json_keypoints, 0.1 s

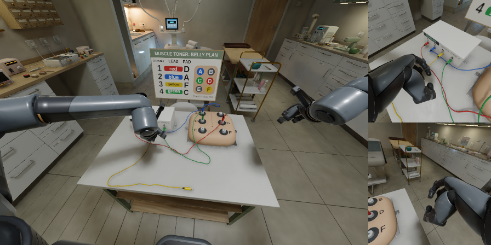R 577 -364 257, 38 27 -89, 65 -76 4, 9, tips 17 28 108, 26 64 108, 6 43 75, -13 40 66. L 517 166 145, 30 -42 -85, -36 -88 31, 9, tips 18 -28 107, 26 -64 109, 6 -44 75, -13 -41 67. Base. Head 6 42. Camera 133 8 594, 74 8 -67, 10 -99 0
{"right": {"points": [531.2, -396.0, 363.4, 567.1, -352.4, 256.5, 586.1, -374.8, 257.8], "thumb": [17.2, 27.9, 107.7], "index": [25.5, 63.9, 108.4], "middle": [5.6, 43.5, 75.2], "ring": [-13.1, 39.9, 66.4]}, "left": {"points": [480.6, 217.3, 247.6, 511.7, 153.5, 149.8, 522.2, 179.3, 140.7], "thumb": [17.7, -28.2, 107.3], "index": [25.5, -64.1, 108.7], "middle": [5.6, -44.0, 75.1], "ring": [-13.1, -40.6, 67.0]}, "base": [0.0, 0.0, 0.000], "head": [0.104, 0.733]}

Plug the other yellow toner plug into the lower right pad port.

{"right": {"points": [531.2, -395.8, 363.8, 567.3, -352.3, 256.9, 586.2, -374.7, 258.2], "thumb": [17.5, 28.1, 107.7], "index": [25.9, 63.2, 108.9], "middle": [5.6, 43.5, 75.3], "ring": [-13.4, 39.8, 65.9]}, "left": {"points": [448.0, 187.0, 250.5, 469.5, 123.5, 149.9, 484.1, 147.8, 142.0], "thumb": [17.5, -29.0, 107.1], "index": [25.6, -63.4, 108.6], "middle": [5.6, -44.3, 75.3], "ring": [-13.1, -40.7, 67.0]}}
